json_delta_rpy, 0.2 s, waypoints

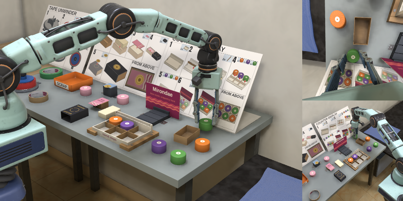R 688 -198 57, 1 -2 -100, -45 89 -2, 48. Base. Camera -462 -1049 739, 66 64 -40, 70 -71 0

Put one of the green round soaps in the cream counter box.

{"arm": {"position": {"x": -9.5, "y": 5.8, "z": 33.6}, "rotation": {"roll": 0.4, "pitch": 0.0, "yaw": 0.5}, "grip": 0.27}, "base": {"forward": -0.2, "left": 0.0, "turn_left": 0.0}}
